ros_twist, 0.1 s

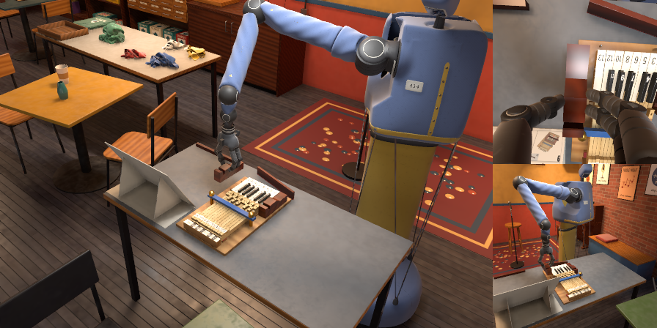R 274 -817 156, 2 -1 -100, 41 91 0, 34, tips 0 -28 176, 15 28 178, -15 28 178. Base. Camera 1926 -308 1293, -81 -20 -55, -26 97 2

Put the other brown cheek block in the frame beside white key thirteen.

twist: {linear: {x: 0.022, y: 0.079, z: -0.043}, angular: {x: 0.00, y: 0.00, z: 0.00}}
gripper: {position: 0.019}
thumb: {thumb_x: 0.000, thumb_y: 0.000, thumb_z: 0.000}
index: {index_x: 0.000, index_y: 0.000, index_z: 0.000}
middle: {middle_x: 0.000, middle_y: 0.000, middle_z: 0.000}
cmd_vel: {linear: {x: 0.000, y: 0.000}, angular: {z: 0.00}}
